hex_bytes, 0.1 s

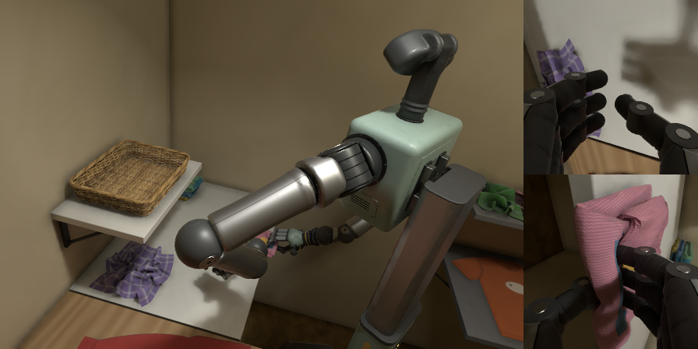R 175 1022 1084, -84 50 20, -49 -87 12, 3, tips 0 -9 142, 23 10 146, 0 12 146, -23 10 146. L -44 917 837, -51 77 39, 61 64 -47, 7, tips 0 13 145, 23 -12 147, 0 -12 147, -23 -12 147. Base. Camera 1833, 7 53 84, 99 -13 0

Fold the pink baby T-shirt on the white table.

8018367EA800800800FFF800800800800800800800800800800800800800800800800800800F0F800800800800800800800800800800800800800800800
